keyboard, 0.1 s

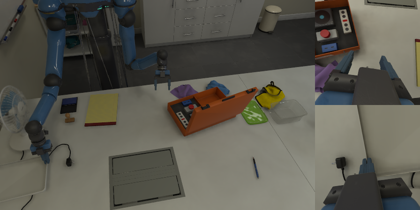R -623 1110 595, 6 94 -32, -96 -3 -27, 2. L 29 1021 1087, 0 81 -59, -100 0 0, 80. Base. Camera 1182, 0 74 67, 100 0 0

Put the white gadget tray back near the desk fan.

R> a10 s3 x2
